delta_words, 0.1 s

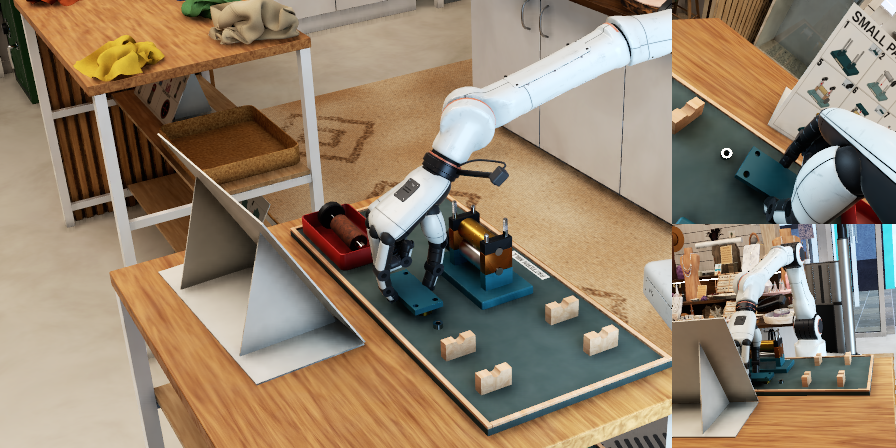R 48 951 1590, 0 100 -1, -90 0 -43, 27, tips 22 32 177, 22 99 178, 9 61 100, -14 57 89, -30 56 80. Camera 994, -4 46 89, 100 8 0

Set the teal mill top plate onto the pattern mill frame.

R left 1 up 6 close 15t502523495i503480495m500500496r500500496l501501498
